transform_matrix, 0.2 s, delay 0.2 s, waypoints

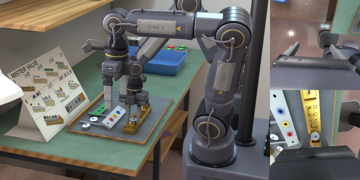R 417 -81 861, 1 1 -100, -100 2 -1, 32. L 326 362 1134, 0 0 -100, 0 -100 0, 110. Base. Camera -96 1501 1630, 29 -89 -36, -95 -31 2
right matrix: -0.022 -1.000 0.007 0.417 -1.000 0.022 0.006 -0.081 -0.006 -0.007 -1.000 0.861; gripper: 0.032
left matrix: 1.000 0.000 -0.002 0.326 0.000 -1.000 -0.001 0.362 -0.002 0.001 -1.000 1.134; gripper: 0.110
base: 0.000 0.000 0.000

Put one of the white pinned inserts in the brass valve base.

right matrix: -0.022 -1.000 0.007 0.417 -1.000 0.022 0.006 -0.081 -0.006 -0.007 -1.000 0.860; gripper: 0.042
left matrix: 1.000 0.000 -0.001 0.326 0.000 -1.000 0.000 0.361 -0.001 0.000 -1.000 1.134
base: 0.000 0.000 0.001
